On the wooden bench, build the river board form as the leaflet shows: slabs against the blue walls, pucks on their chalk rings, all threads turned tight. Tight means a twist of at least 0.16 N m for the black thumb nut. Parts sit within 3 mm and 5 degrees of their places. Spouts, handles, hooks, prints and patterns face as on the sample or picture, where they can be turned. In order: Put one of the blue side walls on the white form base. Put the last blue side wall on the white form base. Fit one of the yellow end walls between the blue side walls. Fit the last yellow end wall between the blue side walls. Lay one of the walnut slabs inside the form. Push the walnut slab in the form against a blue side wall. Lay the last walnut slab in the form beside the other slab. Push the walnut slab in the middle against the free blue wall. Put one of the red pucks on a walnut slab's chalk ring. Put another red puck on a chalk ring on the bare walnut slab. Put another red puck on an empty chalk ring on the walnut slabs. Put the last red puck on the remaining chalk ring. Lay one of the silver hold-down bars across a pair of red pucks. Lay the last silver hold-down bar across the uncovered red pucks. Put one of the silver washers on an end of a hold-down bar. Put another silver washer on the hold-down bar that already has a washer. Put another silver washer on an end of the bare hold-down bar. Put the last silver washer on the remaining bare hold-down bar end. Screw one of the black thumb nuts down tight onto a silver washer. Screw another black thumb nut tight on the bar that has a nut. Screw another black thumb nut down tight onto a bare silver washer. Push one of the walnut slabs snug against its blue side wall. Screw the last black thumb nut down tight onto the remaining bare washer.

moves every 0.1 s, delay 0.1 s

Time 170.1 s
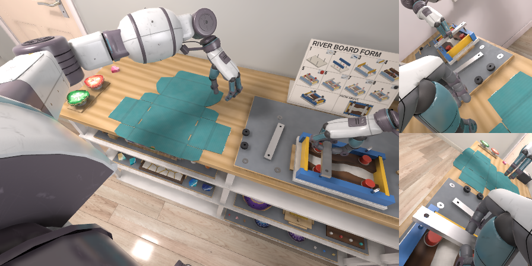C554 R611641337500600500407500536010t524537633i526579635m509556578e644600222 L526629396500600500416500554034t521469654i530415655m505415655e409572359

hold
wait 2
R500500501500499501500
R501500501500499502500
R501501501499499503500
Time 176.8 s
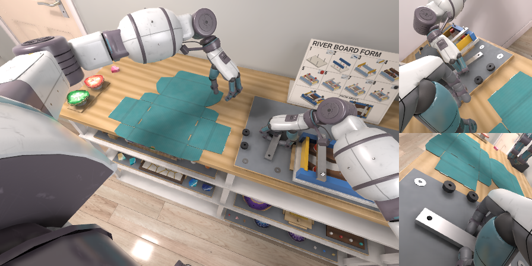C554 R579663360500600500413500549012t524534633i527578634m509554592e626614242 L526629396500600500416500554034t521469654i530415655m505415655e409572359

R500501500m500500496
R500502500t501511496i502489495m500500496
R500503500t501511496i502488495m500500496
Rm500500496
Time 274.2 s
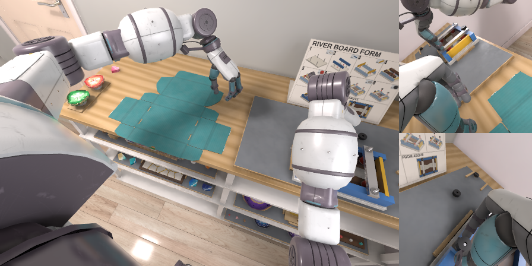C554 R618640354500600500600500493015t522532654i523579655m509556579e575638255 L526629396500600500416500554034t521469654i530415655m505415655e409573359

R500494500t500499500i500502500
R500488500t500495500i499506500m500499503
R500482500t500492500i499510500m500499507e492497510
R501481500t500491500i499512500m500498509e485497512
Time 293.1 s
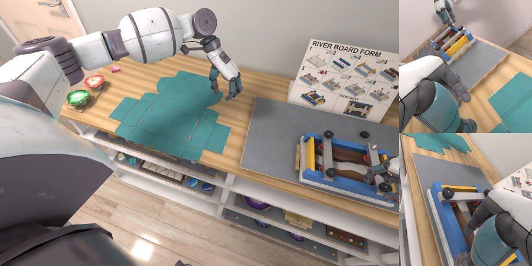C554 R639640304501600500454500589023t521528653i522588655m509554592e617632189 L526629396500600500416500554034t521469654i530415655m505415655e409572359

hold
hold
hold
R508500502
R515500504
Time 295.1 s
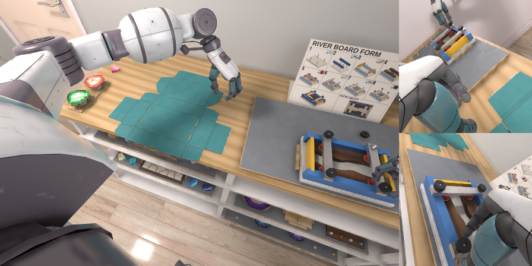C554 R646640306500600500454500589019t521530653i523585655m509554592e621630192 L526629396500600500416500554034t521469654i530415655m505415655e409572359

R499500499500501500500t500499500i501493500
R499500500500501500500i501493500
R500501500500502500500t501514497i502486496m500500499
R500501500500503500500t503528492i504474490m500500496
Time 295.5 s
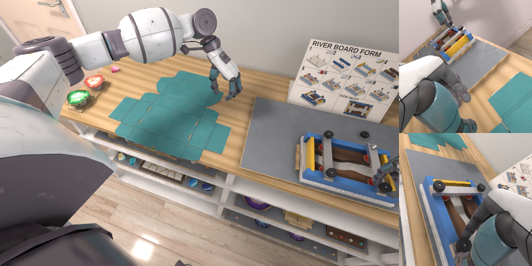C554 R646640306500600500455500590016t521530653i523579656m509554592e620630192 L526629396500600500416500554034t521469654i530415655m505415655e409572359

R500500499500505500500t504538486i506465483
R500500499500509500500i507465484m500500496
R501500500500512500500t505538487i506464484m500500496
R501499500500516500500t505531490i504470487m500500496e488509497
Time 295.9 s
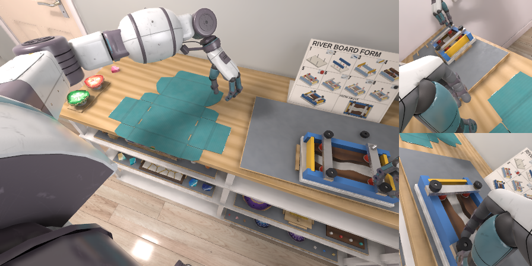C554 R645640306500600500464500593012t519534653i524577655m509554588e619631191 L526629396500600500416500554034t521469654i530415655m505415655e409572359

R502499500500518499500t505525493i503477491m500500496
R501500500500520499500t507527492i503474490m500500496
R502499500500519499500t508530490i504471488m500500496
R502499499500515500500t510534489i506469487m500500496
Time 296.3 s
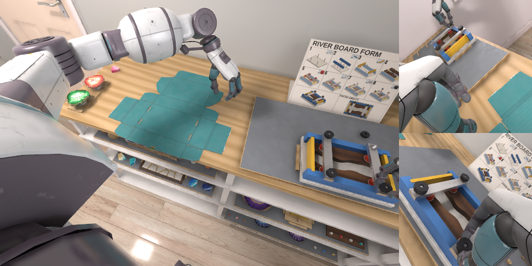C554 R646640306500600499488501599011t516534653i524576655m509555583e614635189 L526629396500600500416500554034t521469654i530415655m505415655e409572359

R502499499500510500500t512537487i507466485m500501497
R502499499500508500500
R501499499500507499500m500501499
R501499499500507499500
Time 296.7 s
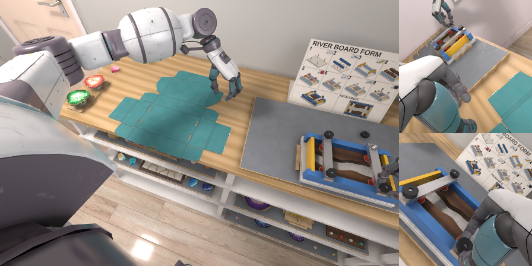C554 R646640306500600500503500600011t515535652i524576654m509556579e610637188 L526629396500600500416500554034t521469654i530415655m505415655e409572359

R501500499500507499500
R502499499500507500500t515537486
R500500500500500500500
hold
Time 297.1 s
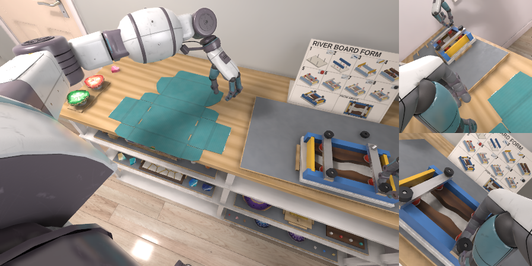C554 R646640306500600500511500599011t514535652i524575654m509556579e608638188 L526629396500600500416500554034t521469654i530415655m505415655e409572359

hold
hold
Rt516537486i506467485
Rt515533489i506470487
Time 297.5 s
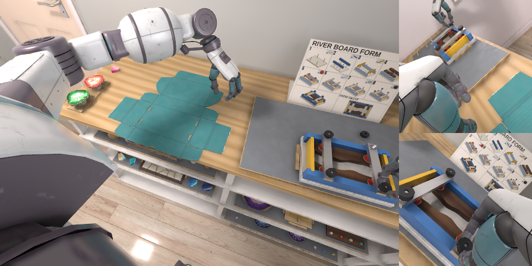C554 R645640306500600500508500600011t515535652i524576654m509556579e609638189 L526629396500600500416500554034t521469654i530415655m505415655e409572359

R500500500500500500500t507516497i502486496
R500500500500499500500t499500500i499500500
Rt500499500i500501500
hold
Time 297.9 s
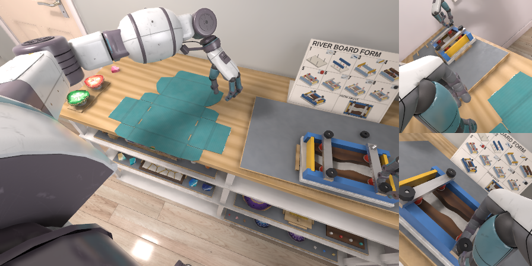C554 R645640306500600500507500600013t514533653i524577655m509556579e609638189 L526629396500600500416500554034t521469654i530415655m505415655e409572359

R500500499500499500500t501500500i500500499
Rt501499500i499501500
R500496500t502495500i499506500m500500502
R500491500t505493500i499511500
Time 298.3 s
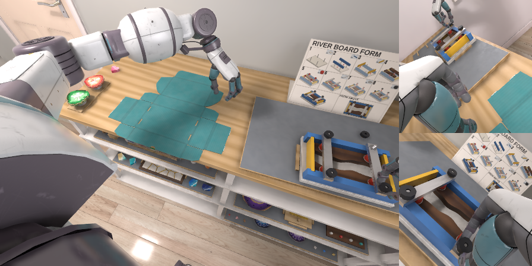C554 R645640306500600500506500600016t514532653i523579655m509556579e609638188 L526629396500600500416500554034t521469654i530415655m505415655e409572359

R500484500t505496500m500499508
R500480500t504499500i499505500m500500507
R500482500t503501500m500500507
R500489500499502500500i500499500m500500506
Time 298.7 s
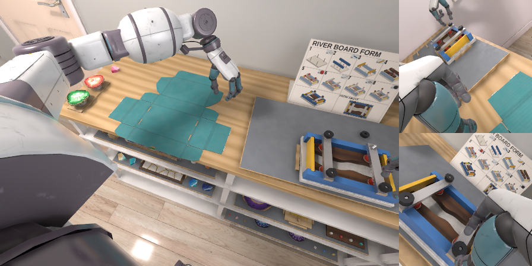C554 R645633306500600500506500600025t520527653i522589655m509555586e612636190 L526629396500600500416500554034t521469654i530415655m505415655e409572359

R500496500499503500500i500499500m500499505 L500500500
Rm500499504
hold
hold
R497501507500501500500
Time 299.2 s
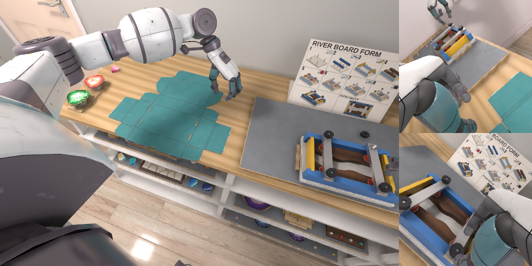C554 R646631306501600499508501600024t521527653i522588655m509554592e613635191 L526629396500600500416500554034t521469654i530415655m505415655e409572359

R493501515500503500500
R487503527500505500500e491507524
R483504536500508500500
R479507542500509500500
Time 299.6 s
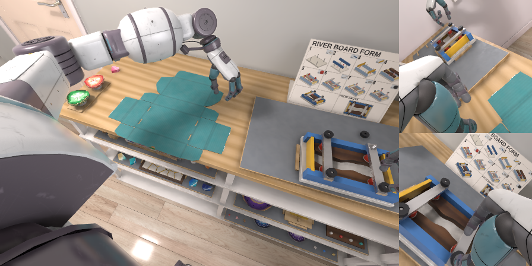C554 R643632311500600499512501599024t521527653i522588655m509554593e612637196 L526629396500600501416500554034t521469654i530415655m505415655e409572360

R479508543500509499500
R481510538501508499500
R484510531501507499500
R489511522501505499500
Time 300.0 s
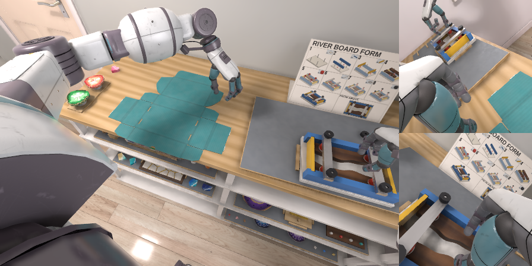C554 R635635327500600499524501597024t521528653i522588655m509554593e606639210 L526629396500600500416500554034t521469654i530415655m505415655e409572359

R492510515501504500500
R497507507
R498503503
hold
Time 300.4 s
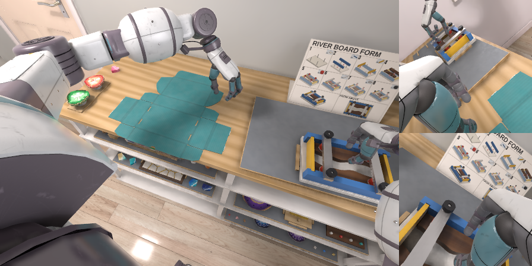C554 R631639334500600500530500595024t521528653i522588655m509554593e602641215 L526629396500600500416500554034t521469654i530415655m505415655e409572359

hold
hold
R500500500502500499500t500502500i500497500
R501500499504500498500t500506500i501493500
R501502498507499497500t500509500i501490500
